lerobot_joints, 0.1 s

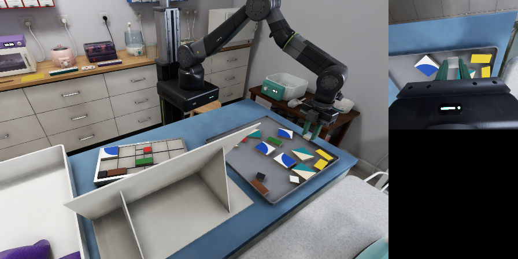R joints -10 62 51 0 67 108, 731 50 54, 0 0 -100, 99 -13 0, 26. Torso joints 495. Base. Camera 944 -711 541, -62 52 -58, 64 77 1
{"j1.pos": -9.9, "j2.pos": 61.5, "j3.pos": 51.3, "j4.pos": -0.1, "j5.pos": 66.8, "j6.pos": 107.6, "grip.pos": 24, "t1.pos": 495.5, "forward.pos": 0.0, "left.pos": 0.0, "turn_left.pos": 0.0}

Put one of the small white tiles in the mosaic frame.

{"j1.pos": -7.4, "j2.pos": 58.3, "j3.pos": 56.4, "j4.pos": -0.1, "j5.pos": 65.6, "j6.pos": 106.6, "grip.pos": 15, "t1.pos": 495.4, "forward.pos": 0.2, "left.pos": 0.1, "turn_left.pos": 0.0}
